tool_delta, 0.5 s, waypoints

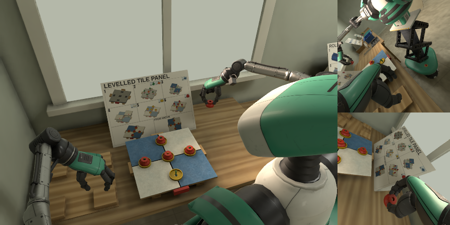R 196 643 947, 0 100 1, -96 0 27, 22, tips 15 26 124, 23 62 125, 6 65 125, -10 43 56, -22 42 51. L -230 642 466, -1 100 0, -99 -1 -14, 42, tips 15 -18 124, 24 -75 126, 6 -75 125, -10 -40 66, -21 -39 60. Base. Camera 798, 0 60 80, 100 0 0

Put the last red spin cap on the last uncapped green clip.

R580513486500501432486t500512498i499494498m500494498r500500500l501499501 L500500500500500500499t499500500i500500500r500499499l500500500 B500500500
